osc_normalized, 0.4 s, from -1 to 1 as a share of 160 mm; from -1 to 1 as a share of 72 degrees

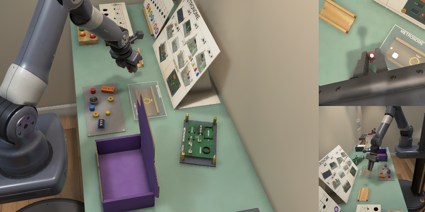R 444 405 100, 26 30 -92, 73 -68 -1, 17. Base. Camera 290 -728 1054, 16 68 -71, 98 -21 3

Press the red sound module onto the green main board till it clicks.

[0.405, -0.451, 0.058, 0.001, 0.003, -0.192, 1.00, 0.000, 0.000, 0.000]
